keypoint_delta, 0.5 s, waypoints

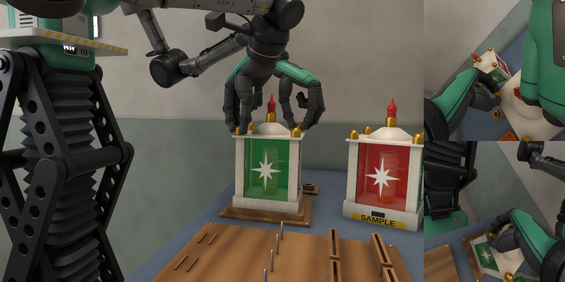R 53 53 645, 0 100 0, -36 0 93, 13, tips 15 32 125, 24 60 125, 7 60 126, -10 40 65, -21 39 59. L 183 52 712, 2 100 -1, -86 2 51, 13, tips 15 -33 125, 24 -60 126, 6 -61 126, -9 -40 66, -21 -39 60. Base. Camera 1028, 0 13 99, 100 0 0

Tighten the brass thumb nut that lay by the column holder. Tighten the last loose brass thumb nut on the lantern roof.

R500500499481500514516500490t500510497i499495498m499495497r500501496l501501496 L501502499520499505478500502t502487495i499507498m500506497r499500495l501500496 B500500500
